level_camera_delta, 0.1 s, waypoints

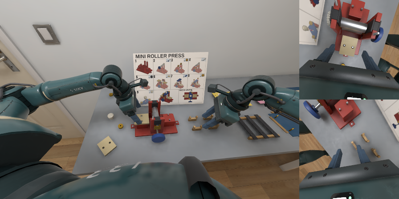R 238 384 269, -33 94 12, 32 -1 95, 46. L -51 388 312, 33 94 4, 10 1 -99, 84. Base. Camera 497, 0 70 72, 100 0 0

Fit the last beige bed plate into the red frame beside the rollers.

R500494500 L500490500500500500501 B500500500
